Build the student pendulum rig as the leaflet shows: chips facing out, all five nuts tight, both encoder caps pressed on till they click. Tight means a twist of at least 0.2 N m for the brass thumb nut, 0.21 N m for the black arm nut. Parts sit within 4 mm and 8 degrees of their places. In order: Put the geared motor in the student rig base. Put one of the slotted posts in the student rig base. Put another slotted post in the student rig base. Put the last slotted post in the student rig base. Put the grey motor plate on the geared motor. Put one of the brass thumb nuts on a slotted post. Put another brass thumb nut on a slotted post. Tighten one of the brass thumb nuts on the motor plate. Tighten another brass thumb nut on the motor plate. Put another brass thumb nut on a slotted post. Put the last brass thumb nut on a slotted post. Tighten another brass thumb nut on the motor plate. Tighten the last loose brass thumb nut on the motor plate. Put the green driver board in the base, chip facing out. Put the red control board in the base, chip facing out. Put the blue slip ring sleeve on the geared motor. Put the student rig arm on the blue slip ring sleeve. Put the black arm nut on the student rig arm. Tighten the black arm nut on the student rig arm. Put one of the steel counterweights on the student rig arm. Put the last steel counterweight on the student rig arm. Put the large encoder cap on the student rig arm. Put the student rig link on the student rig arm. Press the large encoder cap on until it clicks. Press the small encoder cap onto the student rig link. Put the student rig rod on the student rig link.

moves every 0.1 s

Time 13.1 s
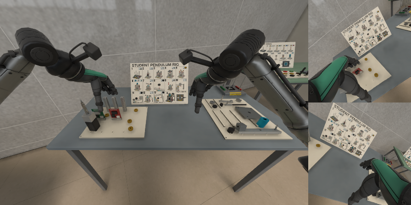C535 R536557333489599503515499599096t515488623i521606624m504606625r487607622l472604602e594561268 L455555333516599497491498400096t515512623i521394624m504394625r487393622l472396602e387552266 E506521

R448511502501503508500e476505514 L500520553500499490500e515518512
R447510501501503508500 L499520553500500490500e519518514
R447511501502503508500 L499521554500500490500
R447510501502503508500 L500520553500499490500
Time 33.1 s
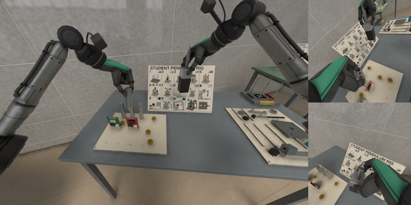C535 R535534359458591497491499600036t514521624i524571626m506572626r490543556l478542551e587541275 L472550338515598488439499420006t515469624i515439626m507455563r489457556l478458551e400555278 E506521

B526454492
B529449491
Rt505535488m499482493 B531446490
B533442489
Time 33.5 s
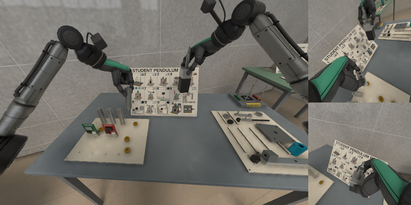C535 R535534359458591497491499600036t514521624i524571626m506572626r490543556l478542551e586541274 L472550338514598488439499420006t515469624i515439626m507455563r489457556l478458551e399555278 E506521

B534440488
B535438488
B536436488
B537435488
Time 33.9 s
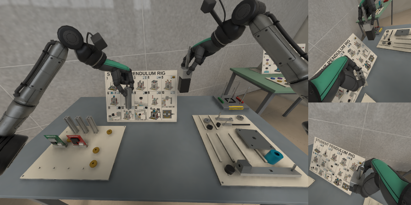C535 R535534359458591497491499600036t514521624i524571626m506572626r490543556l478542551e586541274 L472550338514598488439499420006t515469624i515439626m507455563r489457556l478458551e399555278 E506521

B537436488
B536436488
Rt506535488 B535437488
L500498498 B535439489
